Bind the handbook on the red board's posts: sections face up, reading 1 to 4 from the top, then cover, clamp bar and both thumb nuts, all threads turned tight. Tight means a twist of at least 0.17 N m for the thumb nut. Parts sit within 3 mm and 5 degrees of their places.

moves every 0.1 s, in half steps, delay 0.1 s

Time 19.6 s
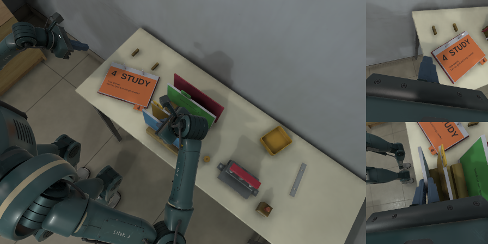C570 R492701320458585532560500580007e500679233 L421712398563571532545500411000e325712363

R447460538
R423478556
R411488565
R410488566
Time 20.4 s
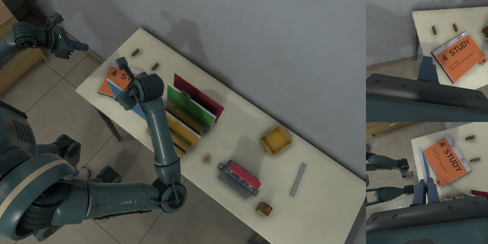C570 R461691344458585532560500580007e500686263 L421712398563571532545500411000e325712363

R434500559521496487500
R452504551528492482500
R467508541533492479500
R478510532533492479500
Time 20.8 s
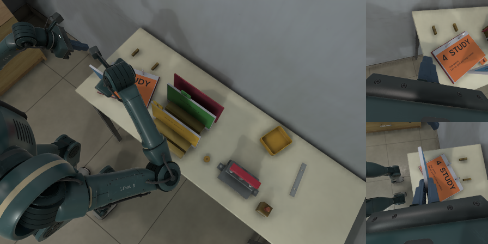C570 R448691356466583544555480581007e496688277 L421712398563571532545500411000e325712363

R487514523533492482500
R492516520533492482500
R498516517532492481500
R500516514532492481500
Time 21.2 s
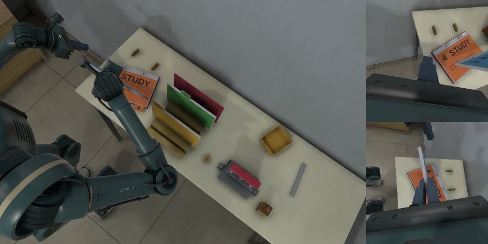C570 R445694361474574561546454576007e494692274 L421712398563571532545500411000e324712363

R503516511533492482500
R504518507533492482500
R504518507533492482500
R503518508533492482500
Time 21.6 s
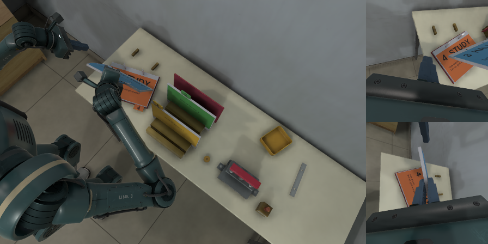C570 R445698363479561577534431564007e493696265 L421712398563571532545500411000e324712363

R503520508533492482500
R504524507535492483500
R504528507536494485500
R502532507535492486500e464532447
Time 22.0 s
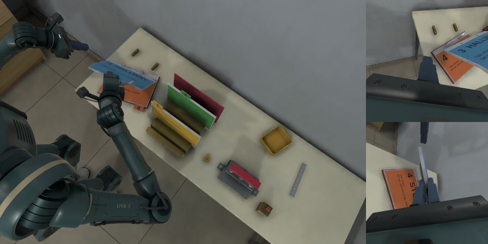C570 R446703365481542588521414546007e490700253 L421712398563571532545500411000e324712363

R500534506535492486500e452538452
R503536506535492486500e448538456
R503538506535492486500e454530465
R502538504535494486500e464520477
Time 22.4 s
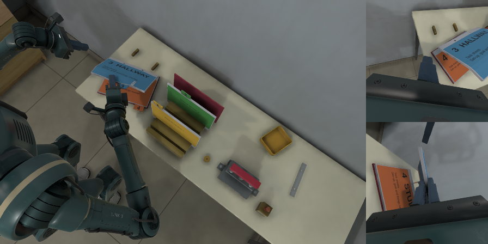C570 R446710366478521595509403523007e482707243 L421712398563571532545500411000e325712363

R502536504532494489500e478512488
R499534501525494491500
R501532501517498494500
R500528500510498495500
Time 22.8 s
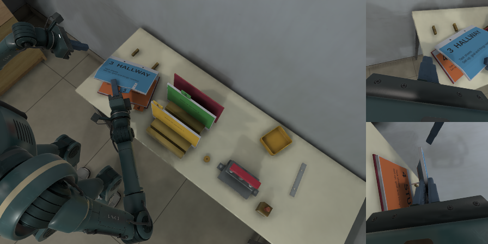C570 R446718366475503597501400503007e477710240 L421712398563571532545500411000e324712363

R500518500
hold
hold
hold
R497502494
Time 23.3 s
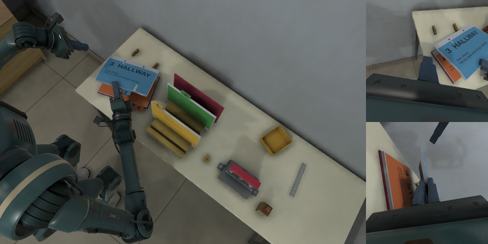C570 R447721367474500597500400500007e477710241 L421712398563571532545500411000e324712363

R495506490
R495506490
R495506490501502501500
R497508492e498500493
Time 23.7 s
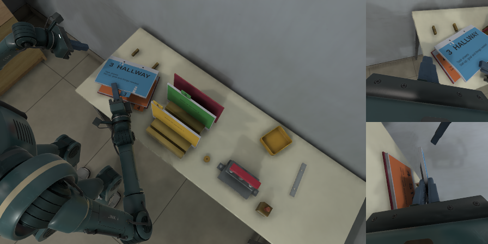C570 R446722365474500597500400500007e476710239 L421712398563571532545500411000e324712363

R497508492500500500500
R498508493
R497508494
R496506499
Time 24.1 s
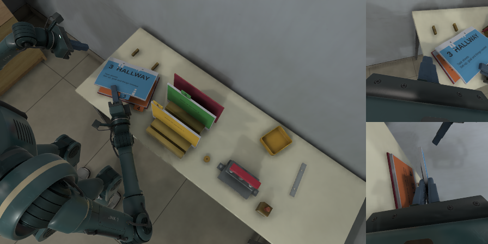C570 R445724363475500597500400500007e476709238 L421712398563571532545500411000e325712363

R497504503
R500504503
R504504501e513492507
R504504498e514492502
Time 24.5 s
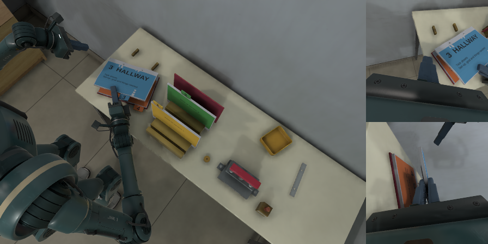C570 R445725363475500597500400500007e476710238 L421712398563571532545500411000e325712363

R504504496e508494500
hold
hold
hold
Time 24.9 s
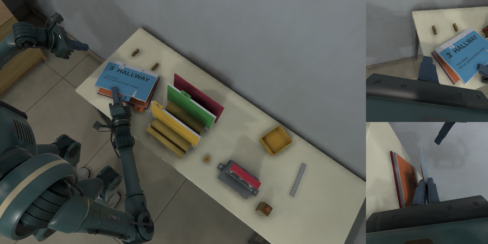C570 R445725363475500597500400500007e478709239 L421712398563571532545500411000e325712363

R501502501493500502527
R501504501486500503500
R502508504478502506500
R502512504471502511500
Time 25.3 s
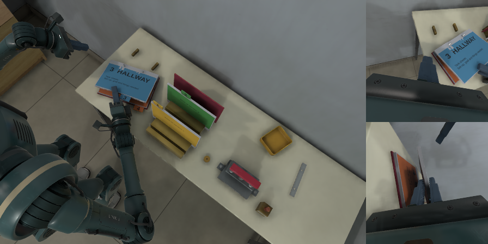C570 R446726363475505597501400505018e478709238 L421712398563571532545500411000e325712363

R500512503466500512500
R500512500465500511500
R498512496462500511500
R497512492462500511500
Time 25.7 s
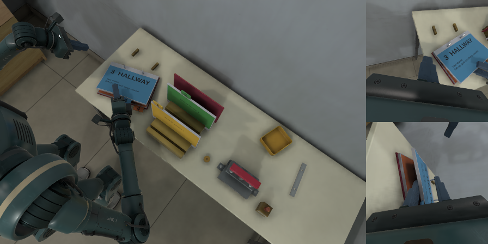C570 R446728364474525593509404528034e474711238 L421712398563571532545500411000e325712363

R497510489464500510500
R495512485462500511500
R494510480464500512500
R492508476464500512500
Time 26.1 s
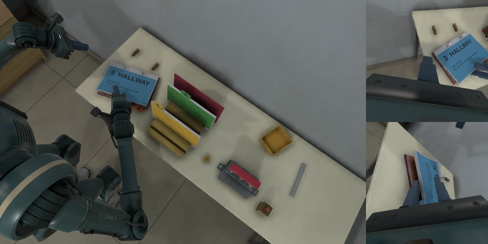C570 R445731361471547583516417553034e473713242 L421712398563571532545500411000e325712363

R491504472464500510500
R489494471464502510500
R489458473466504512500
R491422480471508514500
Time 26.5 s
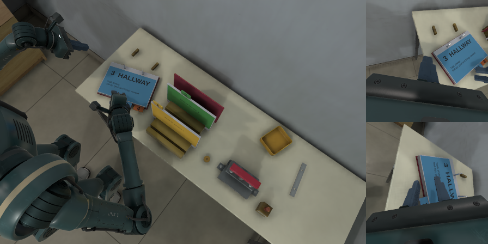C570 R443731356467565569523435572034e476712246 L421712398563571532545500411000e325712363

R498402490474512514500
R507396498474514514500
R523400513474514514500
R538406524474514514500
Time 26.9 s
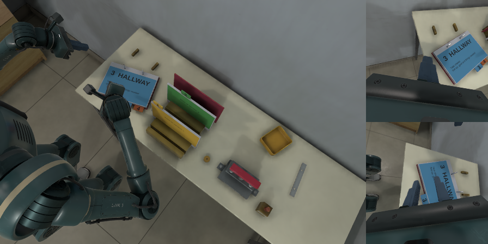C570 R443712353465574557535454581034e482708259 L421712398563571532545500411000e325712363

R553418537472516515500e524454597
R562430545472516515500e523446590
R572450554472516515500e533430570
R581468557474514514500e534426554
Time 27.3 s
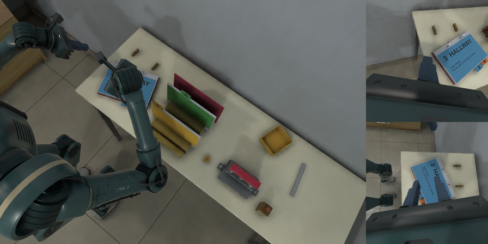C570 R454695360463581545548475584034e488698279 L421712398563571532545500411000e325712363

R591482550476514513500e534426537
R597490537479512513500e528438526
R602496505485510508500e532448495
R601502474492506503500e536460465
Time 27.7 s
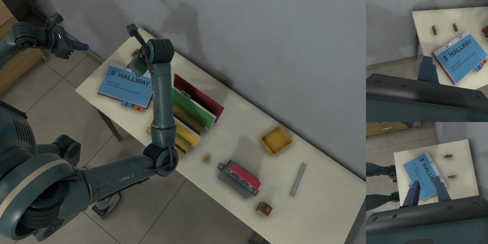C570 R472690371458584534557496582034e495683288 L421712398563571532545500411000e325712363

R599504447
R593506436
R590508434
R587510436e525478438
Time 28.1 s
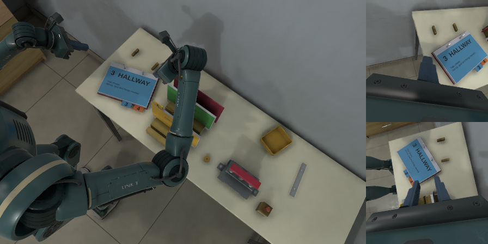C570 R493690362457585532560500580034e501677278 L421712398563571532545500411000e324712363

R580520441e521480443
R566530450
R541548468
R522560485
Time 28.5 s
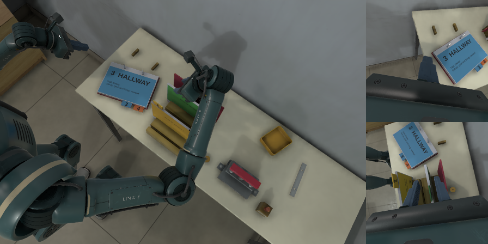C570 R509694349457585532560500580034e505674267 L421712398563571532545500411000e325712363

R507558496
R504544498
R500524500
hold
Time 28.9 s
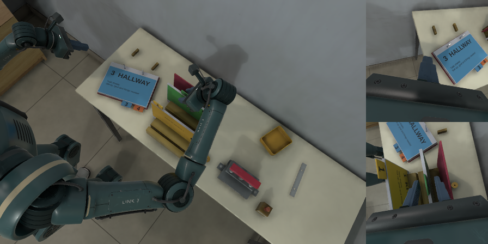C570 R512706347457585532560500580034e504678264 L421712398563571532545500411000e325712363

hold
R500500500
R500500500500500500466
hold
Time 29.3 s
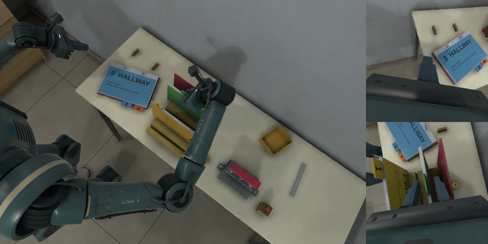C570 R512707347458585532560500580034e504678263 L421712398563571532545500411000e325712363

hold
hold
hold
hold
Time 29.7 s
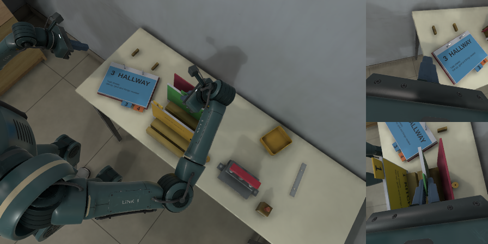C570 R512707347458585532560500580007e504678263 L421712398563571532545500411000e325712363

hold
hold
R500480500
R499460501
R490444507
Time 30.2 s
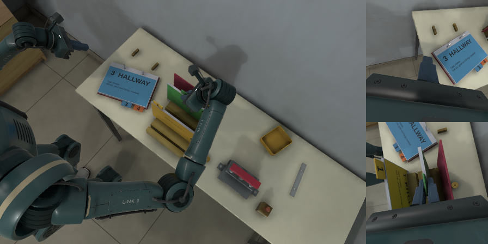C570 R512704347457585532560500580007e504678264 L421712398563571532545500411000e325712363

R476444516
R449458537
R423476556
R410488566
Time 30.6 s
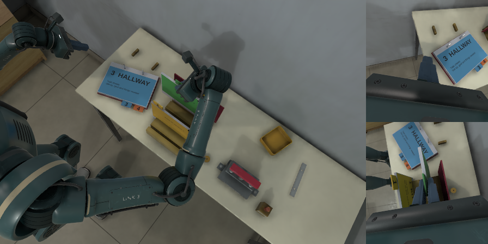C570 R505694353458585532560500580007e505674268 L421712398563571532545500411000e325712363

R409488568
R412488568
R410488566e474508566
R409490562506500497500
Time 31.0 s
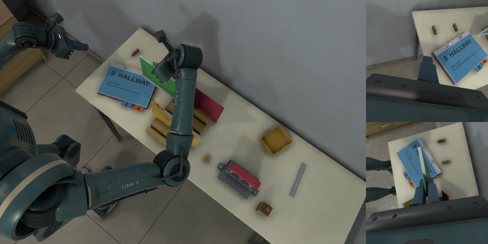C570 R486692367458585532560500580007e502676280 L421712398563571532545500411000e325712363

R410494555512498493500
R422500539521494487500
R434504523528492482500
R448508512532492481500
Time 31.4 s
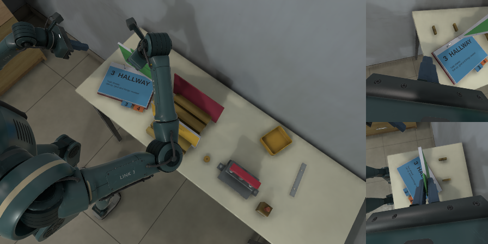C570 R468691377463584540557487581007e497678289 L421712398563571532545500411000e325712363

R459512503532492481500
R469514498532492481500
R474514495533492482500
R478516491533492482500
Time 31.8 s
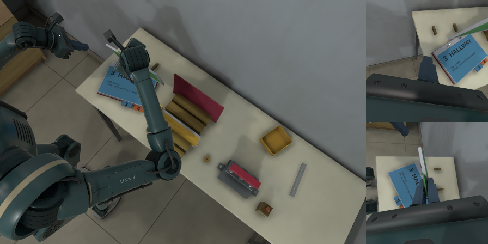C570 R459693378472577557548460578007e496684284 L421712398563571532545500411000e325712363

R481518488532492481500
R484518485532492481500
R485518486533492482500
R487518485533492482500
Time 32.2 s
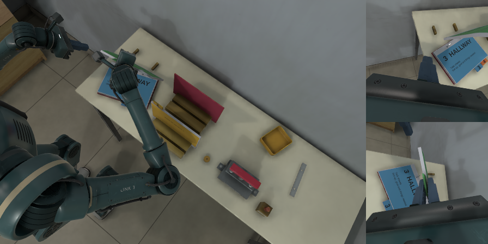C570 R455697375478564573537436567007e496690273 L421712398563571532545500411000e325712363

R487518485533492482500
R487520485532492483500
R487524485533492485500
R487528485535492483500
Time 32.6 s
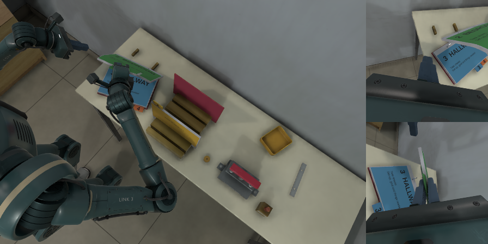C570 R453701372480548586524418551007e494696261 L421712398563571532545500411000e325712363

R487532485536492485500
R488534486535492486500e454542441
R488538486535492486500e442548445
R485538486535492486500e443540452
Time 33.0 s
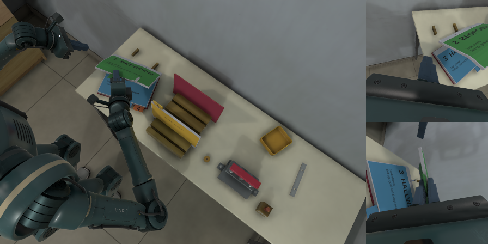C570 R450708369479526594512405529007e487702248 L421712398563571532545500411000e325712363

R487538485534494488500e456526462
R490538488531494491500e469516474
R493536490525494491500
R496532496517496494500
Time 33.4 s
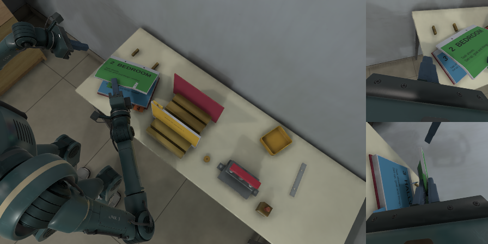C570 R447716366475506597503400507007e478709240 L421712398563571532545500411000e325712363

R499528499510498495500
R500516500
hold
hold
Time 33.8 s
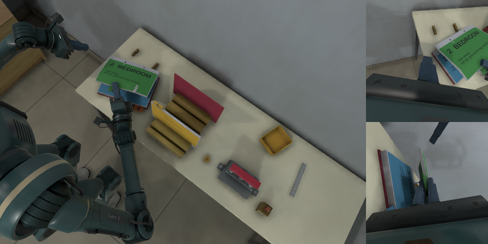C570 R447721366474500597500400500007e477709240 L421712398563571532545500411000e324712363

R496504496
R494506492
R493506490
R494506492e503498494
R495508490e504496496
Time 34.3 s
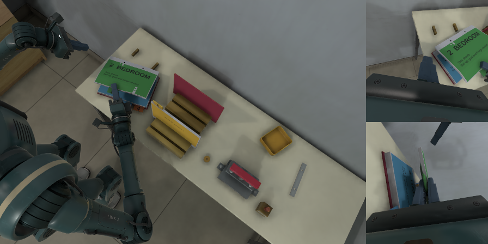C570 R446722364474500597500400500007e476709239 L421712398563571532545500411000e324712363

R497508492e503496494
R496508493e501498496
R497508494
R499506499
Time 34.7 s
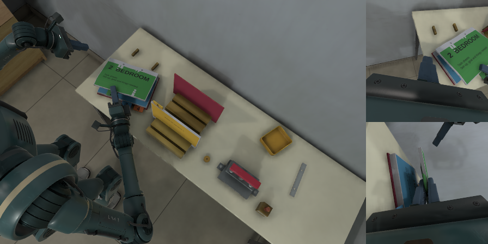C570 R445723363474500597500400500007e477709238 L421712398563571532545500411000e325712363

R499506501
R500504503
R501504501
R504504498
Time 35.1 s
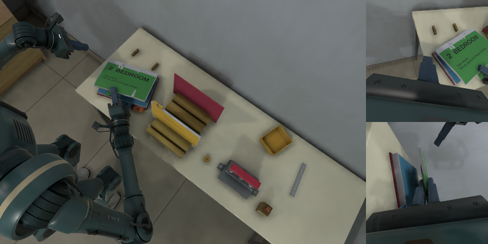C570 R445725363474500597500400500007e477709238 L421712398563571532545500411000e325712363

R506502497
hold
R501500499
hold
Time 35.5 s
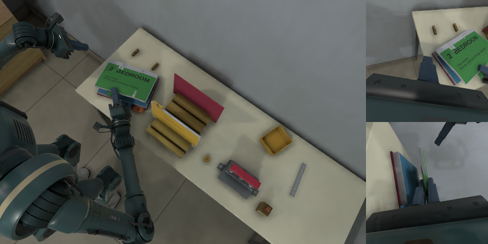C570 R445725362474500597500400500007e478708238 L421712398563571532545500411000e325712363

hold
hold
R501502501494500503527
R501502501486500506500
R502504504476502508500
